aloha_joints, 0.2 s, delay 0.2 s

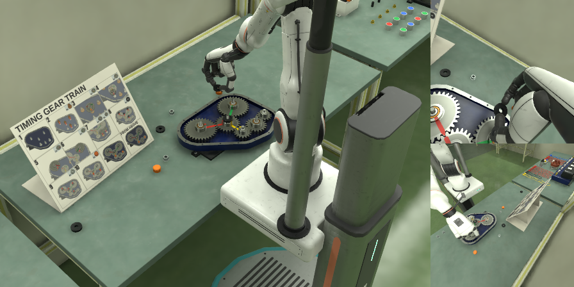R joints 33 14 125 52 27 -86, 533 -191 113, -5 10 -99, 100 -7 -6, 13, tips 25 42 155, 25 89 157, 9 64 89, -14 61 80, -31 60 72. Torso joints 540. Base. Camera -570 1009 1322, 51 -54 -67, -73 -68 0
[0.579, 0.242, 2.189, 0.913, 0.471, -1.498, 0.10, 0.025, 0.042, 0.155, 0.025, 0.089, 0.157, 0.009, 0.064, 0.089, -0.014, 0.061, 0.080, -0.031, 0.060, 0.072, 0.540, 0.000, 0.000, 0.000]

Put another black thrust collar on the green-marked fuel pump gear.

[0.666, 0.239, 2.265, 0.995, 0.409, -1.570, 0.00, 0.025, 0.052, 0.151, 0.026, 0.080, 0.153, 0.009, 0.064, 0.089, -0.014, 0.062, 0.079, -0.030, 0.060, 0.072, 0.540, 0.000, 0.000, 0.000]
